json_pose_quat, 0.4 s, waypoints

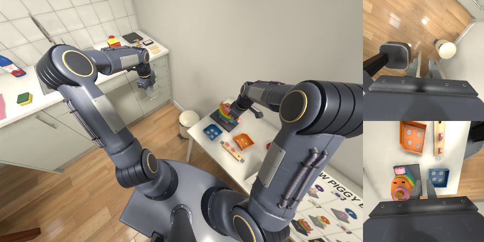R 496 -109 166, 1 0 -100, -88 47 -1, 16. L 469 401 219, 0 0 -100, 100 0 0, 29. Base. Camera 38 27 749, 49 19 -85, 37 -93 0
{"right": {"position": [0.496, -0.109, 0.166], "rotation": [0.002, -0.516, 0.857, -0.003], "gripper": 0.016}, "left": {"position": [0.469, 0.401, 0.219], "rotation": [0.000, -0.707, -0.707, 0.002], "gripper": 0.029}, "base": [0.000, 0.000, 0.000]}

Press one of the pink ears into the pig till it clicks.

{"right": {"position": [0.379, -0.179, 0.082], "rotation": [0.001, -0.516, 0.857, -0.003]}, "left": {"position": [0.469, 0.400, 0.219]}}
